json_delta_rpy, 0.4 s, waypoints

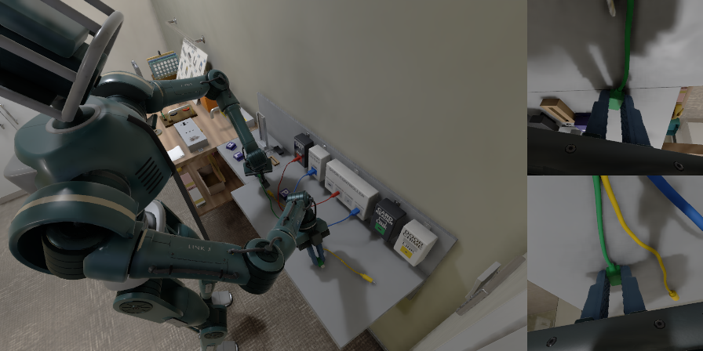R 500 -134 17, 15 -48 -86, 96 28 1, 16. L 389 302 16, 3 50 -86, -100 7 0, 16. Base. Camera 331 -515 821, 7 70 -71, 97 -20 -11

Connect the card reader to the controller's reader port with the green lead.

{"right": {"position": {"x": -0.8, "y": -9.2, "z": 81.4}, "rotation": {"roll": 0.1, "pitch": 0.2, "yaw": 20.4}, "grip": 0.00}, "left": {"position": {"x": 7.3, "y": -41.4, "z": 81.2}, "rotation": {"roll": -0.3, "pitch": -0.2, "yaw": -11.5}, "grip": 0.00}, "base": {"forward": 0.1, "left": 0.1, "turn_left": 0.0}}
